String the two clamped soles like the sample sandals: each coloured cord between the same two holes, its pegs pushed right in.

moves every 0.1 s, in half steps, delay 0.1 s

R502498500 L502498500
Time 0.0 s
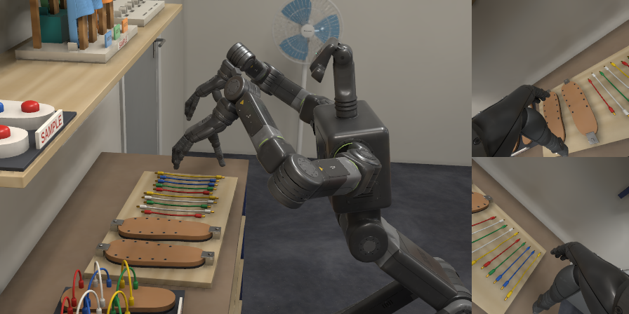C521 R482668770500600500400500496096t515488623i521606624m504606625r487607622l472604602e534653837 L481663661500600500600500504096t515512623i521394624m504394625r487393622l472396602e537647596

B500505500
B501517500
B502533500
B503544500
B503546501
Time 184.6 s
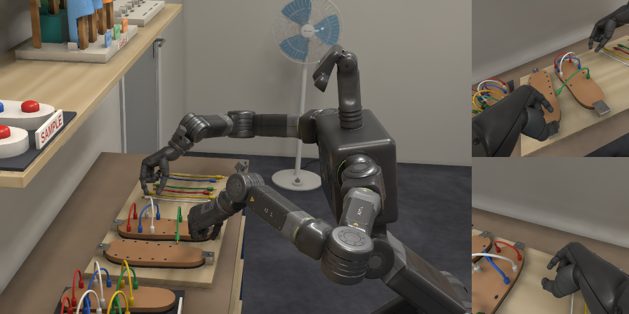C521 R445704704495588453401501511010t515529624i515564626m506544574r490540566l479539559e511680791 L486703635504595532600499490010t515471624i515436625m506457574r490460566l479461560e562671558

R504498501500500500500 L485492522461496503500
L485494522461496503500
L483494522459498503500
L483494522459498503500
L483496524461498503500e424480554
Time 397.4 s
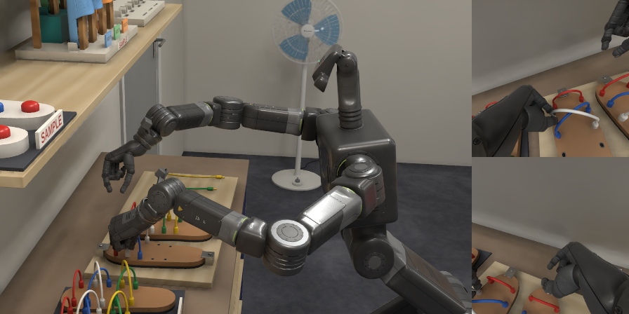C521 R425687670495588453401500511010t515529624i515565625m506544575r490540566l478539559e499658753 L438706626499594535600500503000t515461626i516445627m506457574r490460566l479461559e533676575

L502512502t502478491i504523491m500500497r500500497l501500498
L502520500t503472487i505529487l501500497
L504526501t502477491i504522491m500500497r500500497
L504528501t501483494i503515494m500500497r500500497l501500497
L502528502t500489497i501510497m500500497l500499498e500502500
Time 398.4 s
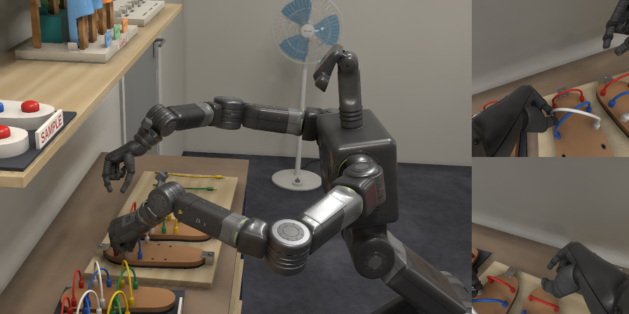C521 R425687670495588453401500511010t515529624i515565625m506544575r490540566l478539559e499658753 L437708626497593535600502503000t516462626i517448626m506457569r490459561l479460555e533677575

L510526501m500500501
L510526503
L507526505
L505526505
L504526503
L504520503
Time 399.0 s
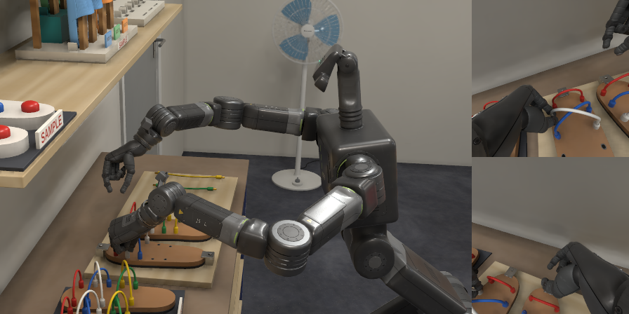C521 R425687670495588453401500511010t515529624i515565625m506544575r490540566l478539559e499658753 L437708626497594535600502503000t516462626i517448626m506457570r490459561l479460556e533677574

L506508503
L506504503r500500501
L505504505
hold
hold
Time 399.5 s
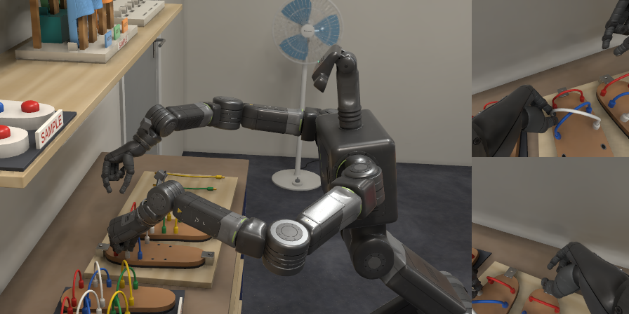C521 R424687669495588453401500511010t515529624i515565625m506544575r490540566l478539559e499658753 L437707626498594535600501503000t516462626i517448626m506457570r490459562l479460556e533676575

hold
Lt500489497i501507498l500500501
Lt499497498i499500499m500500502r500500502l500500502
Lt499506499i498491500m500500504
Lt499508499i498488500m500500504r500500502l500500502
Lt499508499i498486499r500500502
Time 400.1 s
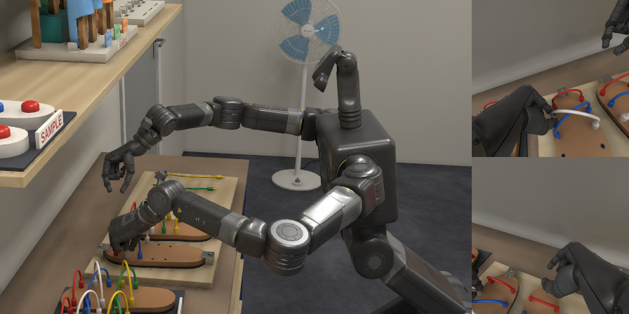C521 R425687670495588453401500511010t515529624i515565625m506544575r490540566l478539559e499658753 L438708626499594535600500503000t515464625i516444626m506457573r490459564l478460558e533676575

Li499492498
Lt500505499i500498499l501500501
Lt500504500i500501500
hold
Lt499504501l500501500
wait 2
R506498515505492505500 L504476497
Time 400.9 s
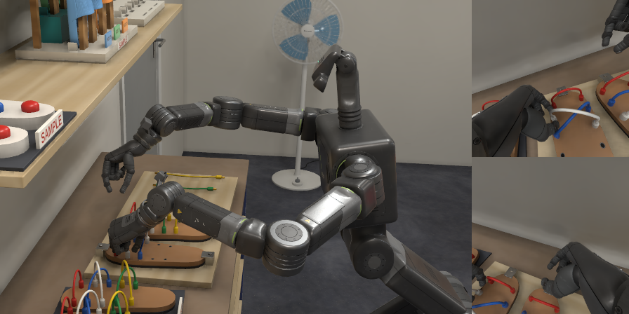C521 R424687670495588453401500511010t515529624i515565625m506544575r490540566l478539559e499658753 L438709626499594534600500503009t515471624i515435625m506457574r490459566l479461559e533676575

R510498530511484510500 L507456493
R514496544515478512500 L520442485502502502500
R516496549518474515500e506494547 L537446477502504500500
R515496551520472517500e509494552 L559452464506506499500
R518498549520470517500e509496550 L578464458508508499500t501498500
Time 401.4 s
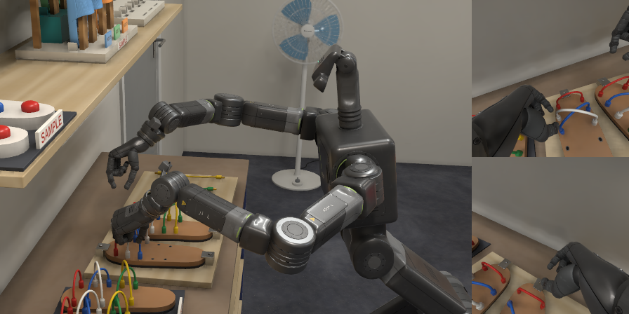C521 R427687677494592462400492496010t515529624i515565625m506544575r490540566l478539559e500657762 L441699622499594535600500502012t514473624i515435625m506457574r490459566l479461559e536673572

R518498549520470517500 L589470454510510499500
R516498549520472517500 L593472454510510499500
R515496551520472517500 L591472456508510499500
R515498551520472515500 L589474455508510499500t500499500
R517498551520472515500 L578474462508508499500
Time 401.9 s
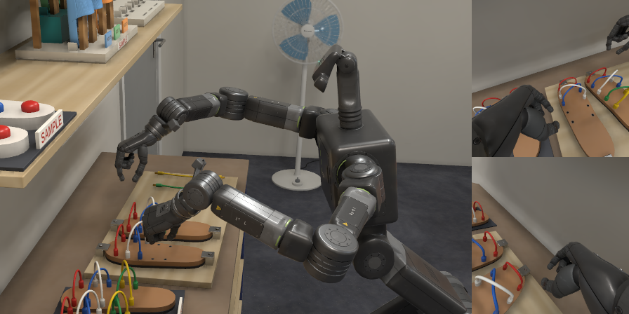C521 R431687690487597478408480468010t515529624i515565625m506544575r490540566l478539559e503657775 L463691610502590543600500494010t515471624i515435625m506457574r490459566l479461559e557671560

R518498549520472515500 L563480468508508499500
R516498549518472517500 L537488483
R516500549518472517500e520498543
R517506553520472517500e524498546 L502496502
R517510555520472515500
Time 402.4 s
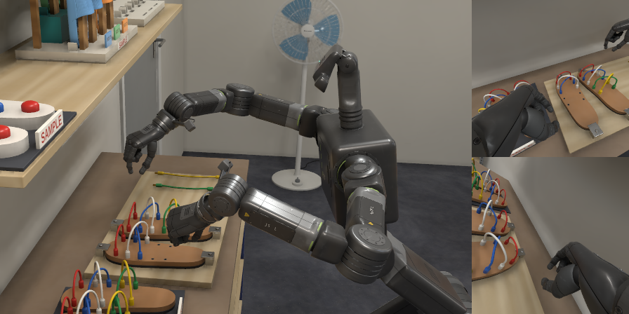C521 R434687703477597491422476442010t515529624i515565625m506544575r490540566l478539559e508657787 L476687603505588547599501489009t515471624i515435625m506457574r490459566l479461559e570669556

R519520557520472515500 L502496502
R520530559520472515500
R520534561520472517500
R520534561520472517500
R522536563520472517500
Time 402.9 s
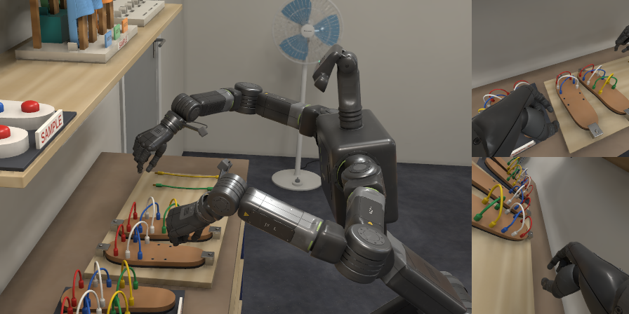C521 R439693718464593501444479420010t515529624i515565625m506544575r490540566l478539559e516660799 L476687603505588547599500489009t515470624i515435625m506457574r490459566l479461559e570669556

R520534561518472515500
R520536563520470515500e541512542
R520536561520470517500e539510538
R522536563520472517500
R522536561520472515500
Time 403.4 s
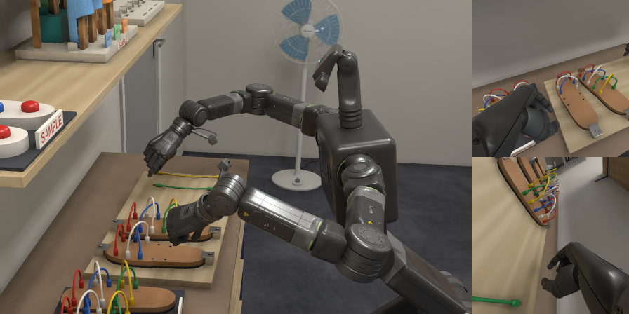C521 R443702734450586506469489406010t515529624i515565625m506544575r490540566l478539559e527664811 L476687603505588547599500489009t515470624i515435625m506457574r490459566l479461559e570669557

R517530555518476515500
R514526544515480512500
R508514527509488507500
hold
hold
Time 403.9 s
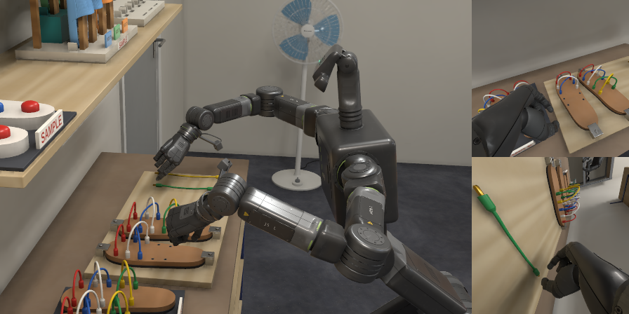C521 R447710747439579507488500401010t515529624i515565625m506544575r490540566l478539559e536668817 L476687604505588547599500489009t515470624i515435625m506457574r490459566l479461559e570669557

hold
R502498500
hold
R504498501
hold
R502498500
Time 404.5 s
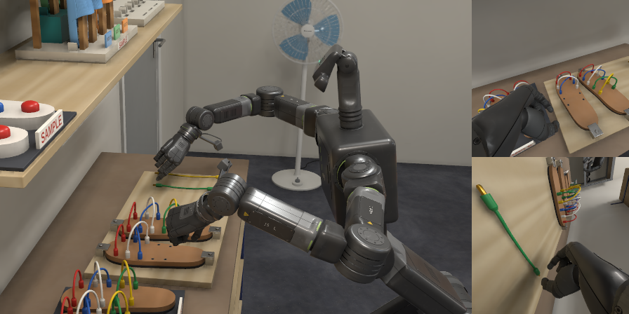C521 R447710747439579507489501401010t515529624i515565625m506544575r490540566l478539559e536668817 L476687604505588547599500489009t515470624i515435625m506457574r490459566l479461559e569669557

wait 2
R502518500498498500500t500502500i501498500
R502534500t500510497i501490497m500500498r500500499l501500499
R502536500t500502499i500497499m500499500r499500500l501500500
R502526500t500510497i501491497m500500498r500500499l500500499
R504514501t499496502i499504502m500500501r500500501l500500501
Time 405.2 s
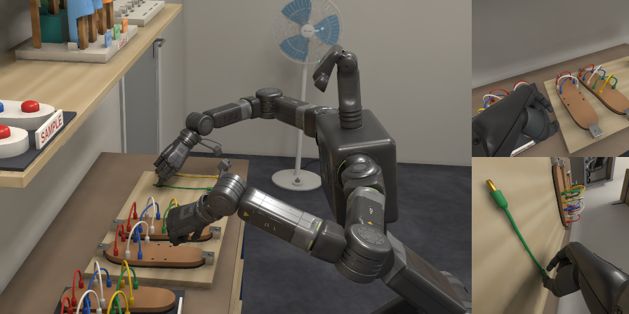C521 R447715747439579506489500401001t516535623i516558624m506544574r490540565l479539559e536670817 L476687604505588547599500489009t515470624i515435625m506457574r490459566l479461559e570669557

Rt500502500i500498500m500500499r500500499l500499500
Rt502510497i502489496m500500497r500500497l500500498
Rt502517494i503483494l501500497
Rt501510497i502489497m500500497r500500497
Rt501508498i501492498m500500497r500500497l501501498
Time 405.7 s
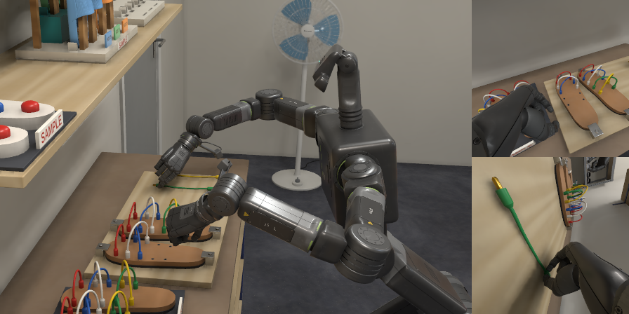C521 R447717746439579506489500401000t515536623i516557624m507544571r490540563l479539557e536670817 L476687603505588547599500489009t515470624i515435625m506457574r490459566l479461559e569669557

Ri501493498m500500497l501500498
Rm500500497r500500497l500500498
Rm500500497r500500497l500500498
hold
Rt502508498m500500497r500501498l500501498
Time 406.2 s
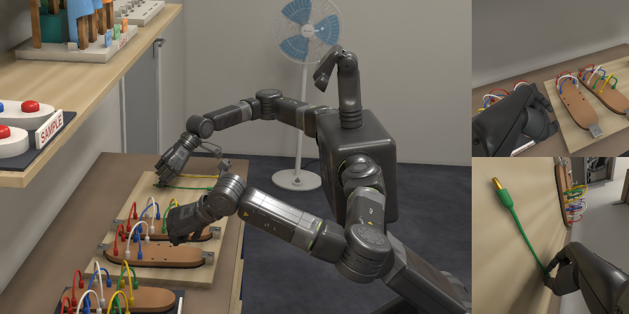C521 R447717746439579506489500401000t515536623i516557625m507544567r490540559l479539554e536670817 L476687604505588547599500489009t515470624i515435625m506457574r490459566l479461559e569669557

hold
hold
R492498503m500501498r499501499l500501499
R473496504500500498500
R453494506e469496478
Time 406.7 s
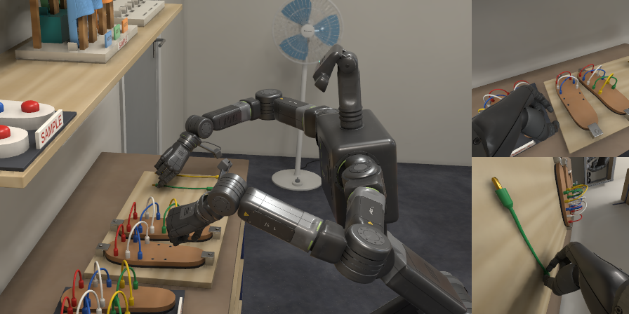C521 R446717747439579506489500401000t515536624i516557625m507545563r490541557l478541552e535670817 L476687604505588547599500489009t515470624i515435625m506457574r490459566l479461559e569669557

R434492507501500496500t501509497i502491497r500501499l500501499
R424492508499500494500
R423494506
R428498506501502496500
R434502507
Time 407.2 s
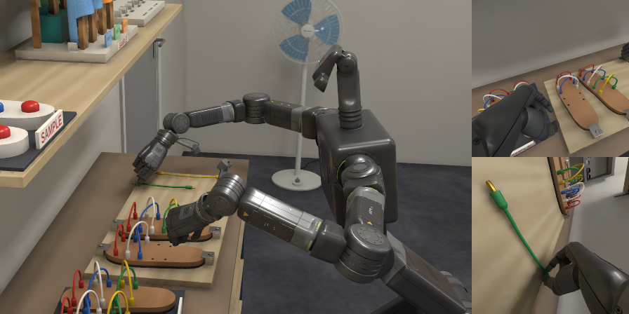C521 R428716748443582506490500401000t516536623i517557625m507545563r490542556l478542551e524671808 L476687604505588547599500489009t515470624i515435625m506457574r490459566l479461559e569669557

R447508507500500498500
R465514505
R481514504
R492506503
hold
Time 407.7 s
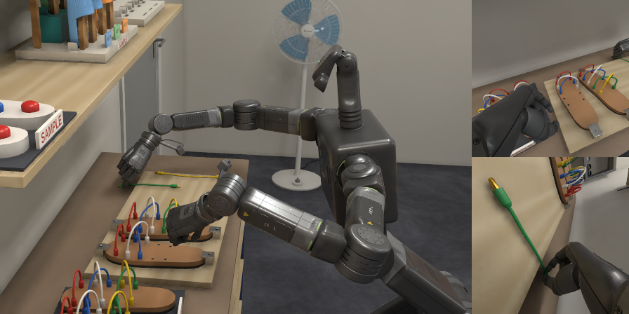C521 R417719750444583506489500401000t516536623i517557625m507545563r490542556l478542551e516674799 L476687604505588547599500489009t515470624i515435625m506457574r490459566l479461559e570669556

hold
R502500500t500507498i500493498r500501500
Rt500503499i500497499
Rt500499500i500501500r500499500
Rt500499500r500499500
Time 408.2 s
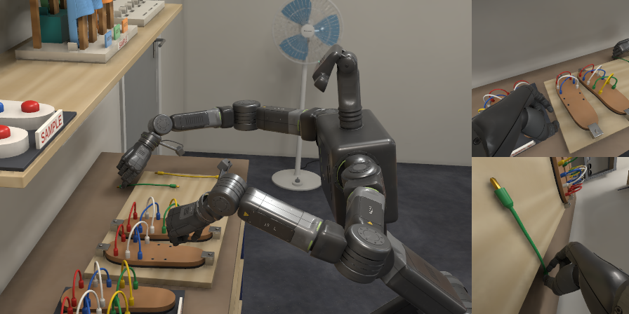C521 R417720750444583506489500401001t515536624i516558625m507545562r490543556l478542551e516675799 L476687603505588547599500489009t515470624i515435625m506457574r490459566l479461559e570669556

Rt500499500i500501500
Ri500501500
hold
R504502501501500508500t500499500i500501500m500500502r500499502l500499501e507496509
R506506501502500516500t500498500i499502500m500497504r500499504l501497503
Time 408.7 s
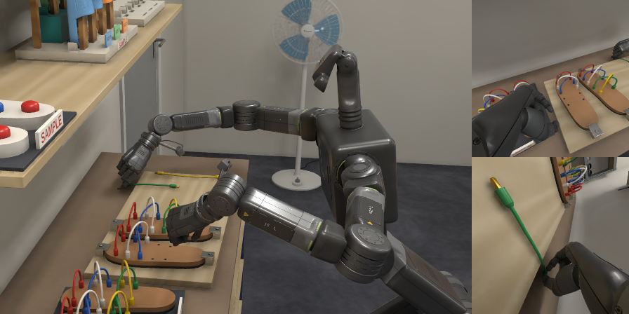C521 R417720750444582506489500401003t515535624i517559625m507545563r490542556l478542551e516675799 L476687604505588547599500489009t515470624i515435625m506457574r490459566l479461559e570669556

R508508501501500520500t500498501m500499507l501498505
R508508501502500518500t500498501m500500505r500501505
R504504501500500512500i500501501m500500503r500500505l500500502
R502500500t500499500m499500502r500499504l500500502
Rm499500502r500499503
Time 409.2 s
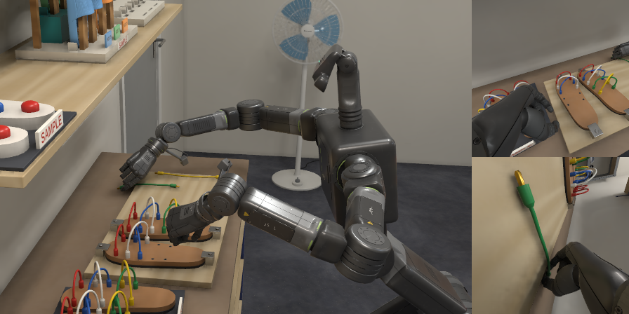C521 R418722749433573508489500401006t515532624i516562626m507543569r490541563l478540556e520676803 L476687604505588547599500489009t515470624i515435625m506457574r490459566l479461559e570669556

Rm500500502l500500502
Ri499500499m500500502r500500501l500500502
Rm500500502r500500501
Rm500500502
Rt500502500i500499500m500500502l501499501
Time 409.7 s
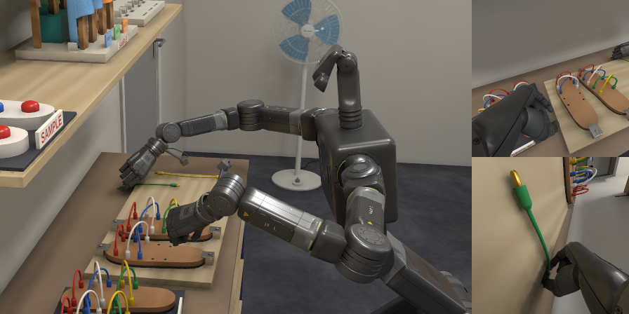C521 R418722749433574507489500401006t515531624i515562625m506543572r490540566l478540558e520676803 L476687604505588547599500489009t515470624i515435625m506457574r490459566l479461559e570669557

Rt500505500i500497500
hold
Rt500504500i500496500
Rt500501500i500501500
Rt501507498i501493498m500500499r500500499
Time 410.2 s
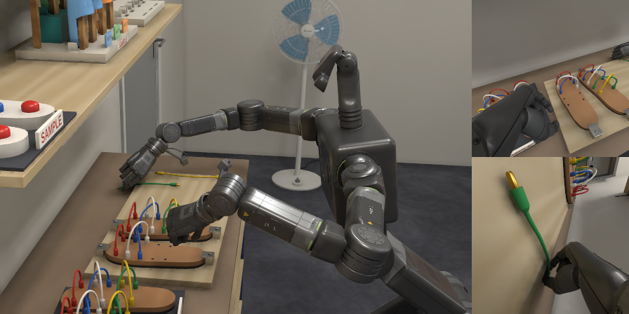C521 R418722749433574507489500401002t515535625i516560626m506543574r490540566l479539559e520676803 L476687604505588547599500489009t515470624i515435625m506457574r490459566l479461559e570669557

Rt502515494i503486494m500500497r500500497l500500498
Rt502520492i503480492l501500497
Ri503481492m500500497r500500497
Rm500500497r500500497l501501497
Rm500500497r500500497
